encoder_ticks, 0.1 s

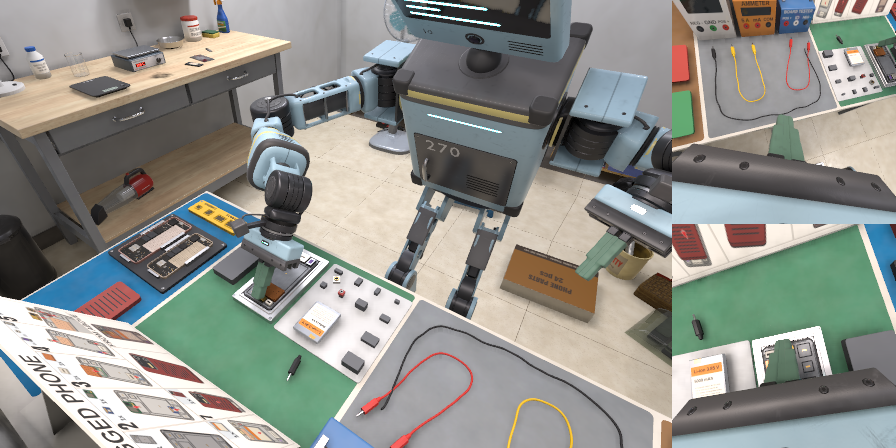R joints 112 33 -86 86 -123 71 58, 681 -184 888, 53 -1 -85, -1 -100 0, 0. L joints 94 81 -41 134 85 -74 -153, 455 306 1043, 58 -27 -77, -44 -90 -1, 0. Torso joints 374. Base. Camera 984 209 1452, -63 -44 -64, -57 82 0
3326,2426,1064,3027,651,2854,2709,0,3115,2971,1577,3577,3020,1208,313,0,374,0,0,2048

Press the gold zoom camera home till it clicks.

3311,2420,1058,3008,650,2840,2702,0,3117,2964,1576,3571,3017,1202,312,0,374,0,0,2048
